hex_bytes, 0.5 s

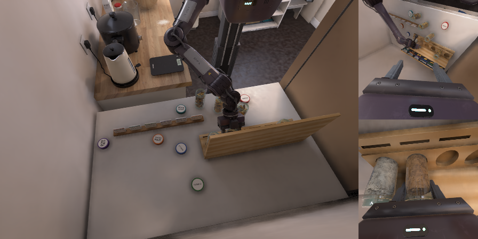R 214 764 321, 11 79 -60, 98 0 17, 58. L 428 320 683, -40 76 -51, 82 54 17, 80. Base. Camera 862, -4 87 50, 100 4 0

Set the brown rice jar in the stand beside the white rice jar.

83080183B8008008008D180080080080080080045D800800800
